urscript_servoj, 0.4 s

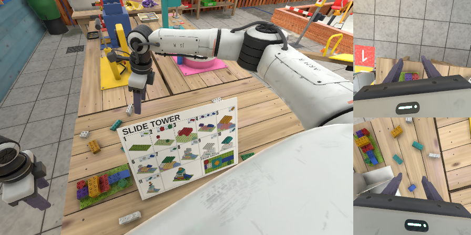R joints 88 27 -91 76 -90 76 -8, 578 -107 195, 12 17 -98, 83 -55 0, 70. L joints 47 44 -58 101 53 -106 -39, 439 296 86, -2 24 -97, 100 9 0, 64. Torso joints 387. Base. Head -29 50. Camera 137 -37 612, 56 -31 -77, -48 -88 0
servoj([1.5323, 0.4708, -1.5847, 1.3214, -1.5691, 1.3249, -0.1370]) # right
rq_move(116) # right
servoj([0.8236, 0.7675, -1.0078, 1.7694, 0.9169, -1.8499, -0.6844]) # left
rq_move(127) # left
set_torso([0.387])
set_base([0.000, 0.000, 0.0000])
set_head([-0.5017, 0.8757])

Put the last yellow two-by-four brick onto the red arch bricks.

servoj([1.5318, 0.4712, -1.5841, 1.3212, -1.5683, 1.3247, -0.1379]) # right
servoj([0.9252, 0.5415, -0.9591, 1.4052, 0.9811, -1.6911, -0.7796]) # left
rq_move(103) # left
set_base([0.000, 0.000, 0.0001])
